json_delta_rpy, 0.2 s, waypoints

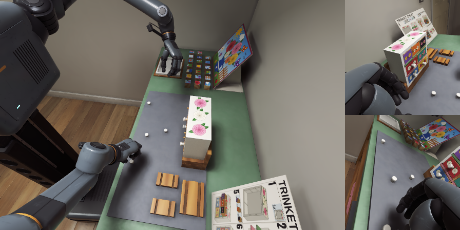R 369 -59 80, 0 1 -100, 59 81 1, 29, tips 17 24 123, 26 70 124, 6 70 124, -13 40 67. L 501 303 240, -27 -32 -91, -76 65 0, 25, tips 17 -26 123, 25 -67 125, 6 -67 124, -13 -40 66. Base. Camera 547 -357 719, -1 64 -77, 100 4 2

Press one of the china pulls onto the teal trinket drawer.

{"right": {"position": {"x": -1.7, "y": 0.1, "z": -28.0}, "rotation": {"roll": 0.2, "pitch": -0.1, "yaw": -0.1}, "thumb": {"thumb_x": 0.1, "thumb_y": -0.3, "thumb_z": 0.1}, "index": {"index_x": -0.2, "index_y": 0.2, "index_z": 0.0}, "middle": {"middle_x": 0.0, "middle_y": 0.2, "middle_z": 0.1}, "ring": {"ring_x": -0.2, "ring_y": -0.3, "ring_z": -0.8}}, "left": {"position": {"x": 0.4, "y": -0.7, "z": -0.3}, "rotation": {"roll": 0.3, "pitch": -0.2, "yaw": -0.2}, "grip": 0.27, "thumb": {"thumb_x": 0.1, "thumb_y": -0.1, "thumb_z": 0.0}, "index": {"index_x": -0.6, "index_y": 0.9, "index_z": 0.1}, "middle": {"middle_x": 0.0, "middle_y": -0.2, "middle_z": 0.0}, "ring": {"ring_x": -0.2, "ring_y": 0.0, "ring_z": 0.1}}, "base": {"forward": 0.1, "left": 0.0, "turn_left": 0.0}}
